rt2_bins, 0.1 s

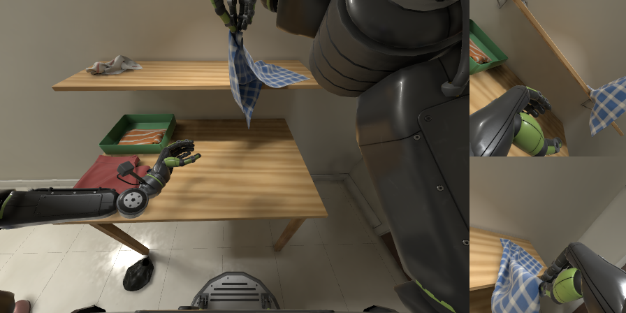R 594 2 556, 40 -27 -88, 65 -59 48, 0, tips 9 36 124, 18 48 124, 5 50 126, -12 47 122, -28 49 109. L 480 140 246, 49 -87 -2, -87 -49 1, 51, tips 15 -14 124, 21 -80 126, 4 -80 125, -13 -80 122, -28 -83 109. Base. Head 0 46. Camera 103 3 604, 70 0 -72, 0 -100 0

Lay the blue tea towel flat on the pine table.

0 128 128 128 128 128 128 255 128 128 128 128 128 128 128 128 128 128 128 128 128 128 128 128 121 129 128 128 133 118 128 128 128 128 128 128 128 128 128 128 128 128 128 128 128 128 128 128 128 128
